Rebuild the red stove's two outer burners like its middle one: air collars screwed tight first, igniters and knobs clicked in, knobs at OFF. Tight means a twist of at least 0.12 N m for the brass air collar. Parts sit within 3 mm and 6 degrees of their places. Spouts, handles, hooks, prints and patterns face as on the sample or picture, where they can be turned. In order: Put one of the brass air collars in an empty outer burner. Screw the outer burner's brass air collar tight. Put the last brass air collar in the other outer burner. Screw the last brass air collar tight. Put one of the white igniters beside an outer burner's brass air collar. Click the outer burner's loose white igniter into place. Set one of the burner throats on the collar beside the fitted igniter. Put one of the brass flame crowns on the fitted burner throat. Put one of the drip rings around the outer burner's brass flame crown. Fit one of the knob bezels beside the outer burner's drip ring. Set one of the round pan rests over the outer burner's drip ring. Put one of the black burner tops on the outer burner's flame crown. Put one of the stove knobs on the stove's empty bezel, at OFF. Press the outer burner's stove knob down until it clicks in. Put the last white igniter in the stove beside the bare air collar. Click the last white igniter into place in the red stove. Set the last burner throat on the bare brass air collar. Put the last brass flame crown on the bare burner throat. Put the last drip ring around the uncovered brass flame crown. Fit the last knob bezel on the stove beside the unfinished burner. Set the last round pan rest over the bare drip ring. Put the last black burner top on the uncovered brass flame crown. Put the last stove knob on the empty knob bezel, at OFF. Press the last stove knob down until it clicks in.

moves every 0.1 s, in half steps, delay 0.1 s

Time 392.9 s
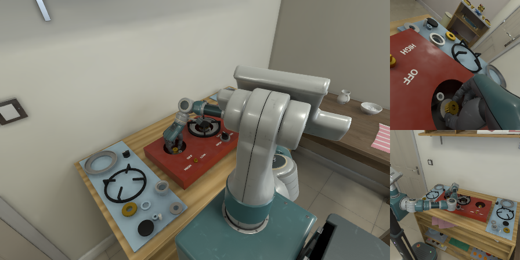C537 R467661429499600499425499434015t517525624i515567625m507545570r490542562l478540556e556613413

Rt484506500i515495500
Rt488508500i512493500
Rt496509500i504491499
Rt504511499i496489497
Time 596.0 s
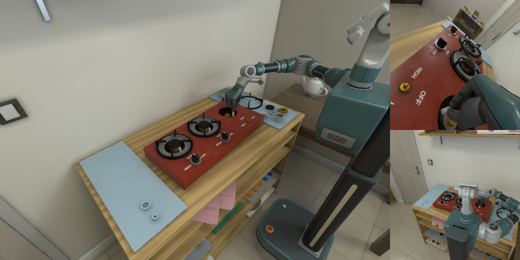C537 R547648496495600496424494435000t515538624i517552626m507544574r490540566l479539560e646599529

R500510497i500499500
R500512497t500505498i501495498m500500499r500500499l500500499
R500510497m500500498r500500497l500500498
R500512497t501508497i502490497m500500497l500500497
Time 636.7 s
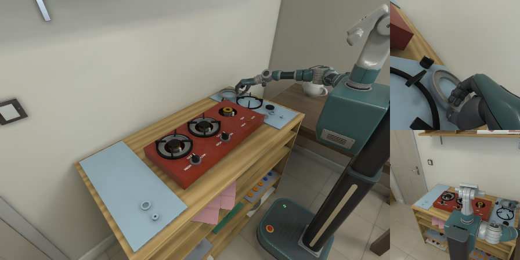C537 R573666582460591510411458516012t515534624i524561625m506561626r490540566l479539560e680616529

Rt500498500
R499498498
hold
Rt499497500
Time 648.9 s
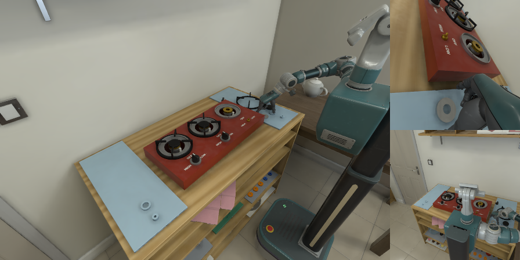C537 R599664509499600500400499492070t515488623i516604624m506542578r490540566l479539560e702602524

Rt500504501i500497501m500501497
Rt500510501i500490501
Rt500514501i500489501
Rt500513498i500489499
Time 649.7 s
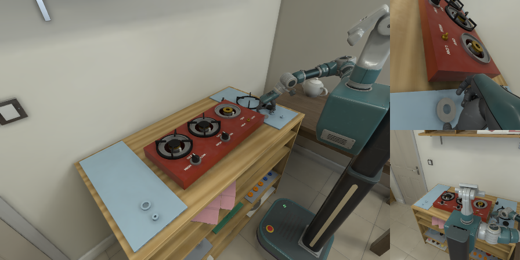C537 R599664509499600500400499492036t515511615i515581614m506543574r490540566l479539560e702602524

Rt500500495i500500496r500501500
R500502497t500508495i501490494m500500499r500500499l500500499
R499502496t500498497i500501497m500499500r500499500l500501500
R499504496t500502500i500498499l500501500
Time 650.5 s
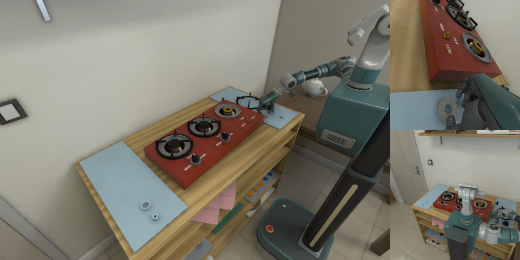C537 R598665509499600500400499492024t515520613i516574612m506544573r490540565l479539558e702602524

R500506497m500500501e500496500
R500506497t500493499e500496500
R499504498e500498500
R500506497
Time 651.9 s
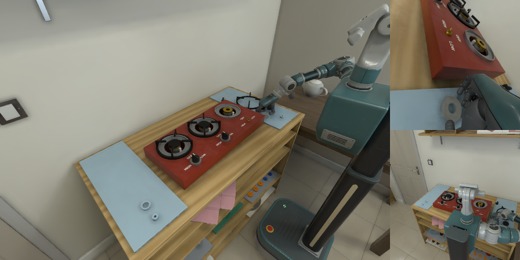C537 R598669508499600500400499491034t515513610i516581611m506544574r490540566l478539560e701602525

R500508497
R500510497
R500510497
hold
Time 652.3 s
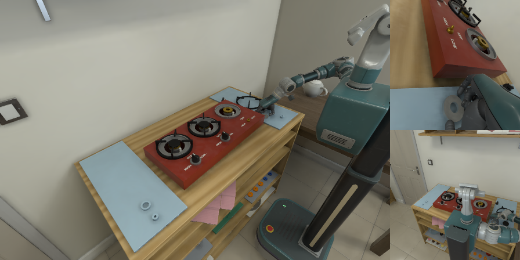C537 R599671508499600500400499492034t515513610i516581611m506544574r490540566l478539560e701603525

R499500496
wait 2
Rt500500499i500500499
R500500497t501505496i501495496
hold
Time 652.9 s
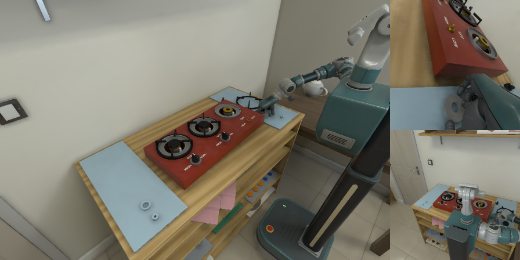C537 R598672508499600500400499492034t516513610i516581611m506544574r490540566l478539560e700603525

Ri500496497
Rt500502499i500499499
Rt500502499i500497499r500500499l501500499
Rt500504499i501495499m500500497r500500497l501500497
R500500497
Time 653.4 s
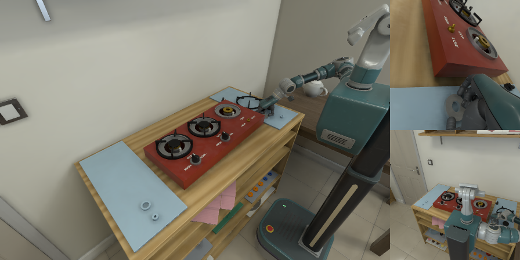C537 R598672508499600500400499492028t516517607i516577608m506544574r490540566l479539560e701603525

Rt500505499i501494499m500500497r500500497l501500497
R500502497m500500497r500500497l501500497
Rm500500497r500500497
Rm500500497r500500497l500500498
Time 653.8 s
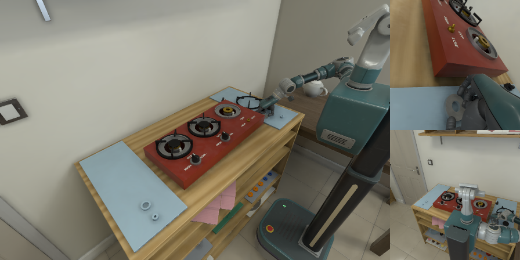C537 R599672508499600500400499492028t517518607i516577608m506544570r490540562l479539556e701603525

Rm500500497r500500497l500500498
hold
Rm500500497r500501498l500501498
R500498497
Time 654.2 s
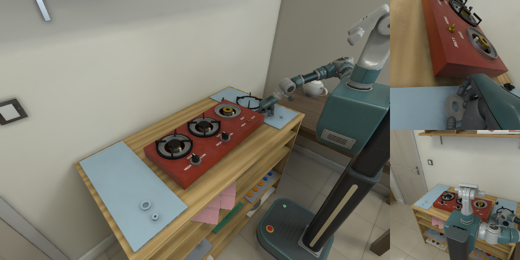C537 R598672508499600500400499492028t517518607i516577608m506544566r491540559l479539553e701603525

R500494497m500500497r499501498
R499488496
R499482496m500501498r499501499l500501499
R499466498500494500500
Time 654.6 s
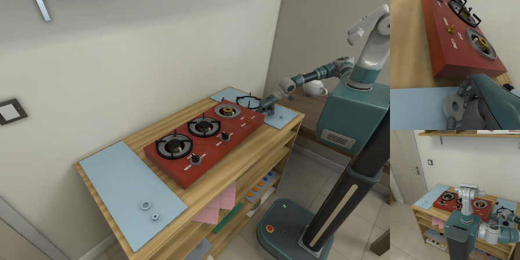C537 R598670508499600500400499491028t517518607i516577608m506544563r490541557l479540552e701603525

R500444500500486500500
R495434494497482500500t499504499r500502499l500501499
R489438486497480500500
R472448471497476500500
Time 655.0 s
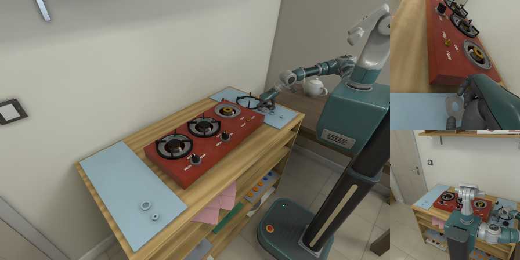C537 R598659508499600499402499481028t516518607i516577608m506545562r490542556l478542551e702600525

R455456452496472498500e440486524
R438464437496470498500
R432474432497468500500
R434484427496468498500
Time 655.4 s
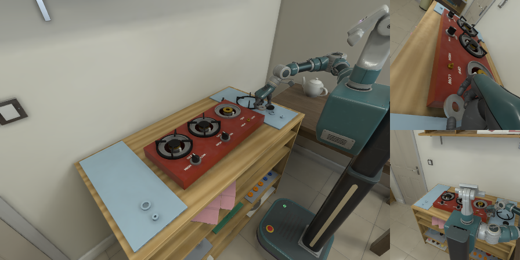C537 R587650497501600497408499461028t516518607i516577608m506545562r490543556l478542551e689597529

R432490426496468498500
R436496431497470500500e401498506
R442500439497474500500
R456504453500482500500
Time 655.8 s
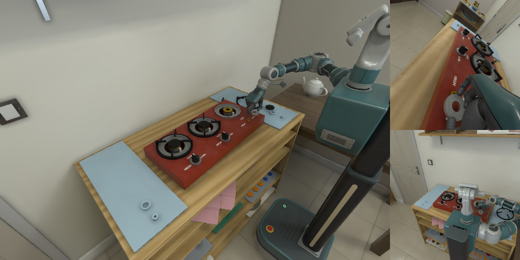C537 R573648482503600495420499440028t516518607i516577608m506545562r490543556l478542551e666597532

R474508470500492500500
R489506486
hold
hold
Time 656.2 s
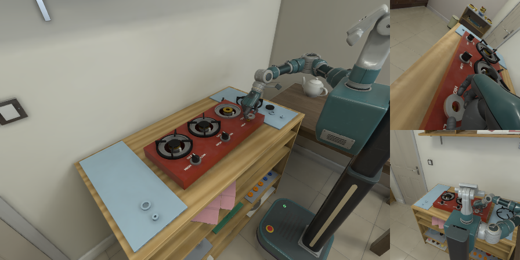C537 R568649477504600495424500436028t516518607i516577608m506545562r490543556l478542551e656598531

R499500496
R499500496
hold
hold
hold
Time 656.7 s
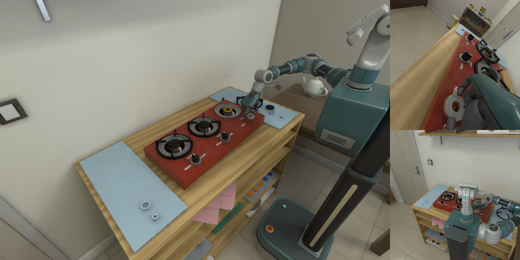C537 R568649477504600495423499436028t516518607i516577608m506545562r490543556l478542551e656598531

hold
R500500497
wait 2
R500500497
R499502498501500502500
R497502500502500503500
R494504499504500505500
R493504498506500505500
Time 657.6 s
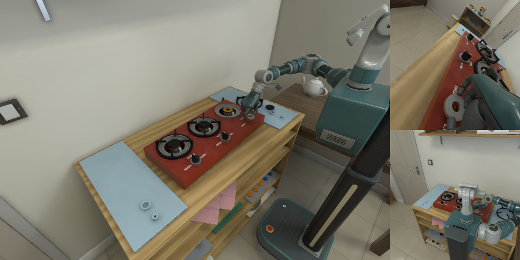C537 R567650477503600495423499436028t516518607i516577608m506545562r490543556l478542551e656599531

R495506496505500504500
R498506497
R500510497501500502500
R500510497
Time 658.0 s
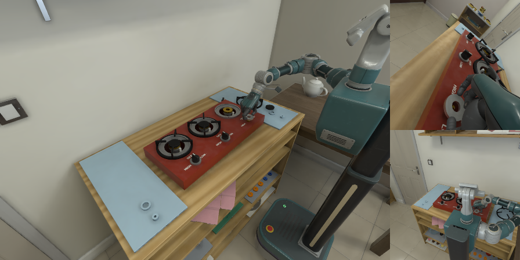C537 R566651478500600498423499436028t516518607i516577608m506545562r490543556l478542551e656599531

R500510497
R500508497
R500508497
R500510497
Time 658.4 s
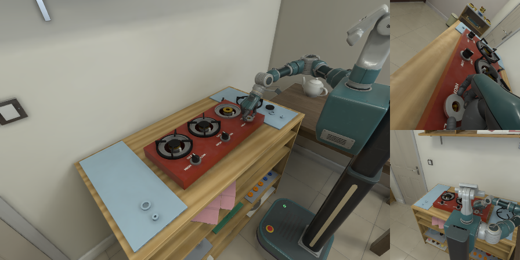C537 R566654478499600499423499436028t516518607i516577608m506545562r490543556l478542551e656600531

R500510497
R500508497
R499508496
R499508496
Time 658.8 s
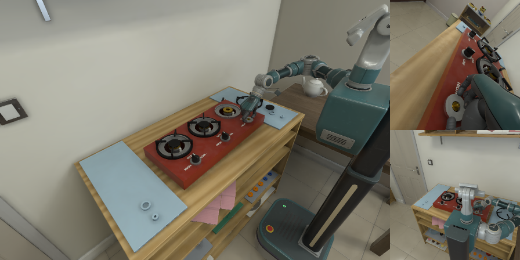C537 R566656478499600499424499436028t516518607i516577608m506545562r490543556l478542551e656601531

R499504498
R500500497
hold
R500500497
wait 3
R500498497t500503500i500496499
R500496497t500501500i500499500
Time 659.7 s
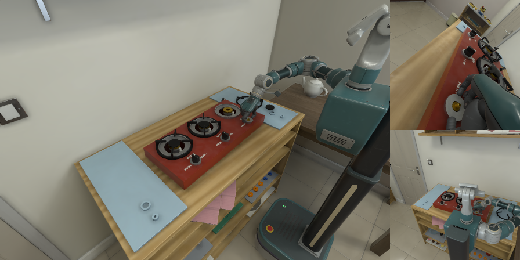C537 R566656478499600499424499436028t516518607i516577608m506545562r490543556l478542551e656602531

R500494497t500499500i500501500
R500492497t500498500i500502500
R500486497t500497501i500503502
R500478500t499495504i499504504m500499505r500499502l500499501
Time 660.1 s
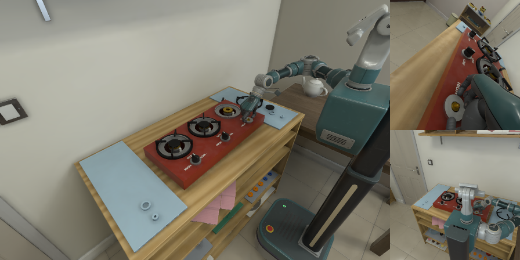C537 R566655478499600499423499436029t516517607i516578608m506545562r490543556l478542551e656601531

R507464512500504500500i499503504m500498507r500498506l501498505
R515454529498510501500m500498508r500499504l500498504
R528460552498520504500m500500506r500499503l501498506
R538474572496530505500m500501505r500498504
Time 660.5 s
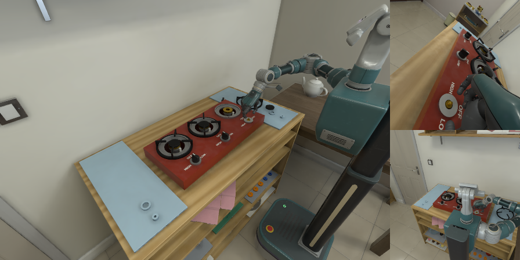C537 R567648481499600498421498438035t515512611i515582612m506543569r490541560l478540554e660598532

R541486582496536505500l501499504e596492499
R542494584498536507500
R542500584498536507500r500500502
R543506585499536506500
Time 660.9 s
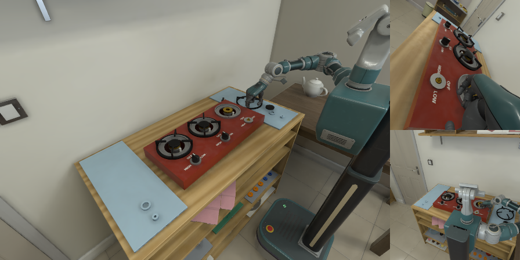C537 R576644499493600497409492460036t515512611i515582612m506544574r490539564l479539559e679597531

R543508585499536506500r500501501
R542510584501536507500r500501501
R542514584501536507500
R544514582501536507500
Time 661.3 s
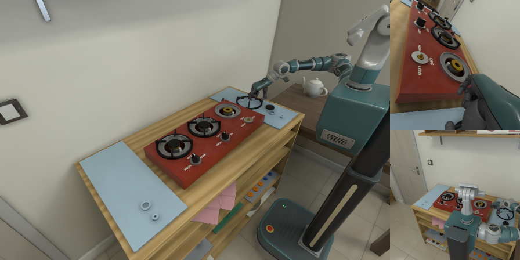C537 R586646518487599498402487486036t515512611i515582612m506544574r490540566l479539559e696599527

R543516581501536507500
R540518581503536508500
R539522576503532508500
R536522569502528506500
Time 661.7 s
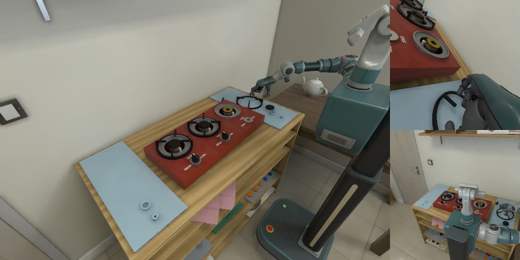C537 R595650537481598503403481513036t515512611i515582612m506544574r490540566l479539559e708600522

R525518549501518502500
R514514527
R506508511
hold
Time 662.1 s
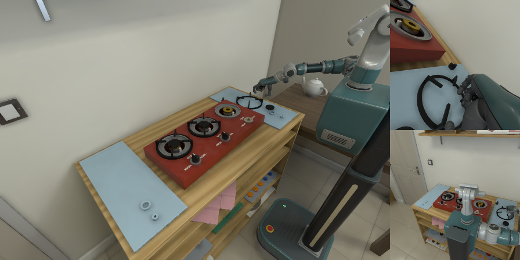C537 R601654548480598506406479527036t515512611i515582612m506544574r490540566l479539559e711600520

R499498496501500502500
R499498496
hold
hold
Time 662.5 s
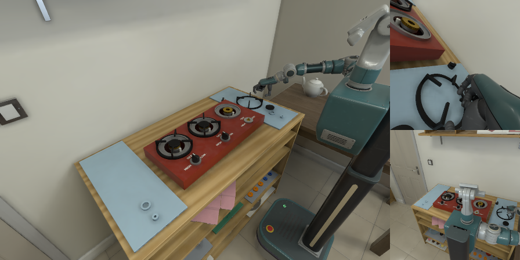C537 R601654549479598506406478526036t515512611i515582612m506544574r490540566l479539559e712600519

Rt501499503i500503504
Rt502492509i499510510
Rt501484512i500518511
Rt499481509i500516507
Rt499485503i501509502
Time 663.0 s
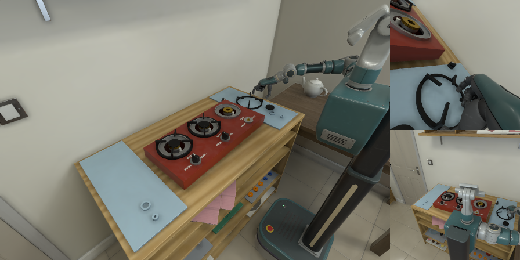C537 R601654549479598506406478526056t516500622i514597624m506544574r490540566l479539559e712600519

Rt500493500i501506499
Rt500496499i501503499
hold
Ri500501500
hold
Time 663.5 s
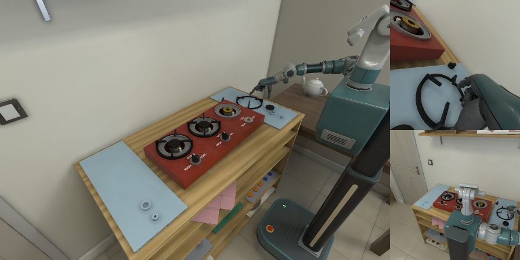C537 R601654549479598506406478526072t515488623i515606623m506544574r490540566l479539559e712600519

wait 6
Rt500510502i500489502
Rt500516502i500484502
Rt500516501i500484501
Rt500512500i500490500
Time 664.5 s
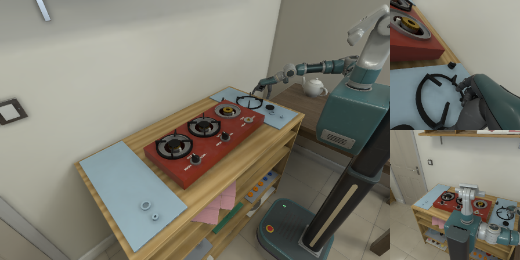C537 R601654549479598506406478526054t515499625i515593626m506544574r490540566l479539559e712600519

Rt500503500
Rt500503500i500497500
Ri500499500
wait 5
R499500498
R499504498
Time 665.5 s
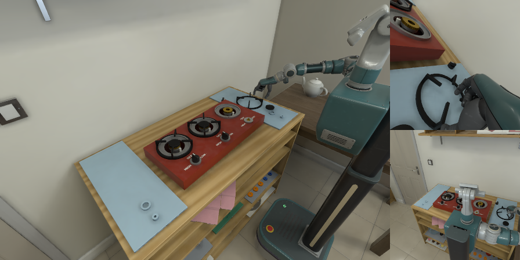C537 R601654549479598506406478526042t515508625i515586625m506544574r490540566l479539559e712600519

R499508498
R500508497
R500508497e501494502
R499510496
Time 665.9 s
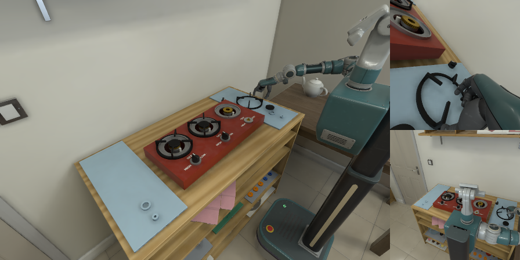C537 R601656549479598506406478526042t515508625i515586625m506544574r490540566l479539559e711600520

R498510497
R500512497
R500510497
R500508497
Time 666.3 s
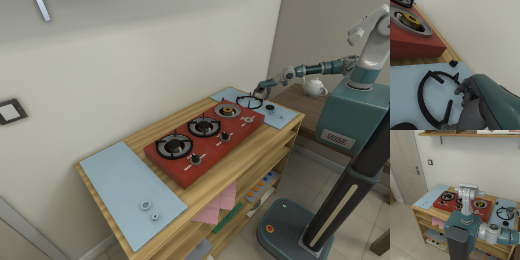C537 R600659549479598506406478526042t515508625i515586625m506544574r490540566l479539559e711600520

R499508496
R499510496
R500510497
R500510497
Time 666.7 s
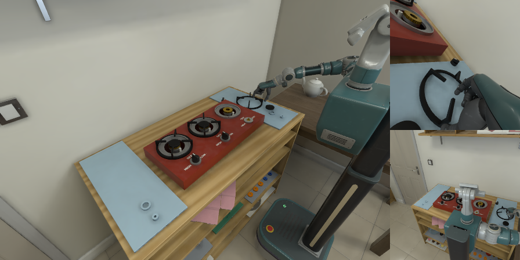C537 R600661549479598506406478526042t515508625i515586625m506544574r490540566l479539559e710600520

R499508496
R499508496
R500506497
hold
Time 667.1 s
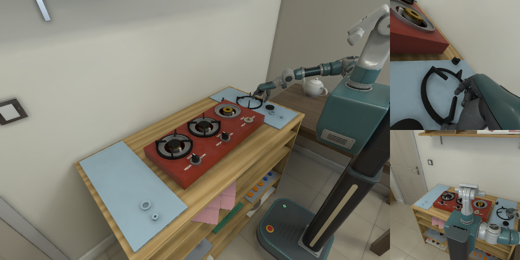C537 R600663549479598506406478526042t515508625i515586625m506544574r490540566l479539559e710601520

hold
Ri500498500
Rt500504500i500495500
hold
Ri500495500
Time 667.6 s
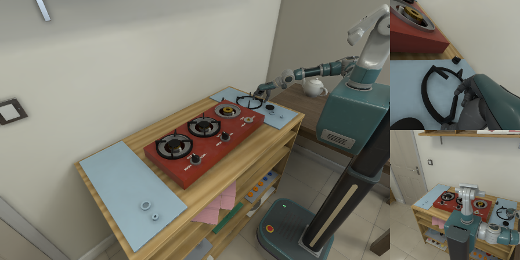C537 R601664549479598506406478526039t516509625i515582625m506544574r490540566l479539559e710601520

Rt499503500i499495500
R499500496t500503500i500495500
Rt500503500i499500500
Rt500502500i500497500
Rt501510499i501489499m500500498r500500498l500501499
Rt501518498i502480497m500500497r500500497l501500497
R500498497t502521497i503478496m500500497
R500490497t502523496i503477495m500500497r500500497l501500497
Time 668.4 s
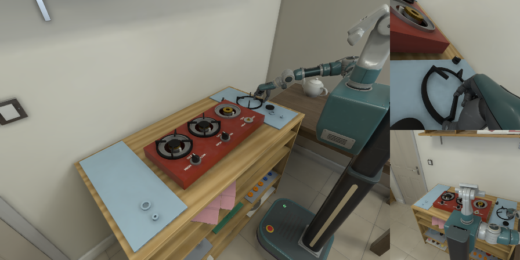C537 R600664549479598506406478526032t515513624i515577625m506544572r490540564l479539558e710601520

R500478497m500500497r500500497
R499468496t501524496m500500497l500500498
R499466496t501523496m500500497r500500497l500500498
R499476496
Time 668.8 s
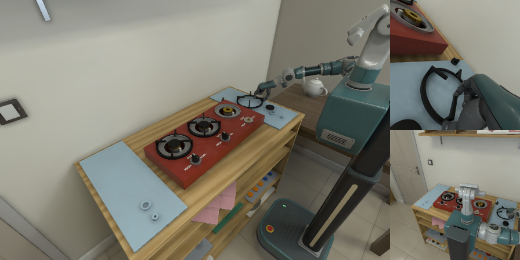C537 R601660549480598506406479526031t515514625i516576626m506544568r490540561l479539555e710600520

Rt502524496m500500497r500501497l500501498
hold
Rm500500497r500501498l500501498
hold
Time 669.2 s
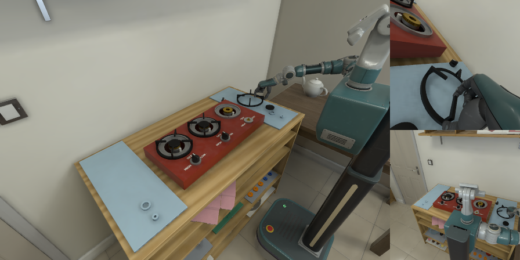C537 R601658549480598506406479526031t515514625i516576626m506544565r490541558l479540553e711600520

hold
R499494496m500501499r499501499l500501499
hold
hold
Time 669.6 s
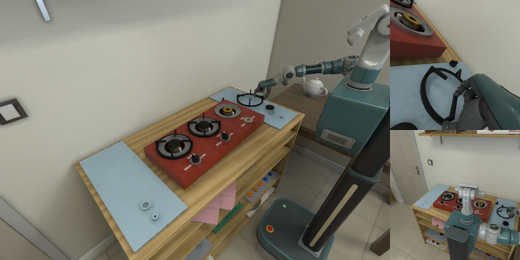C537 R601658549480598506406479526032t515514625i516576626m506544563r490541557l478541551e711600520

Rt503524496r500502499l500501500
hold
hold
R499488496
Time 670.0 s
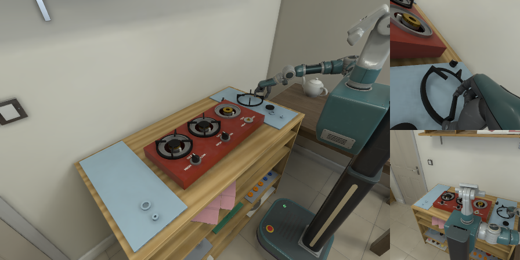C537 R600657549480598506406479526032t516514625i516576626m506545563r490543556l478542551e711600520

R498474494
R490458487502498503500
R479448476502496503500
R461444457501492502500
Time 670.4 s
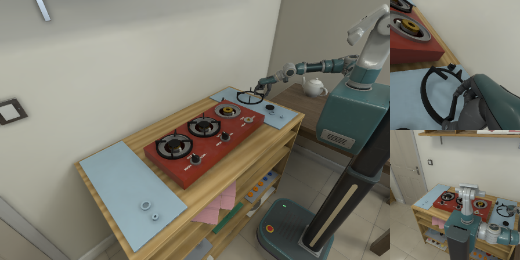C537 R599652548479598506406478525032t516514625i516576626m506545563r490543556l478542551e711599520

R446450440501490502500
R437460432500490503500e456492524
R435468429500490503500
R435476429500490503500
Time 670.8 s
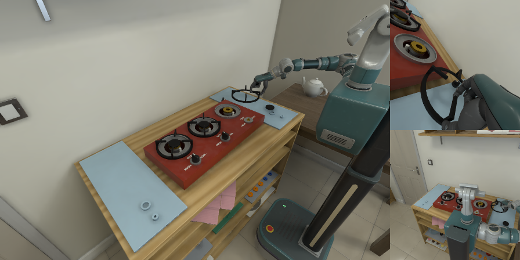C537 R587642536478597505404478519032t516514625i516576626m506545563r490543556l478542551e704598524

R434482427500490503500
R434486427500490503500
R434488427500488503500
R434494427501488502500e424500516
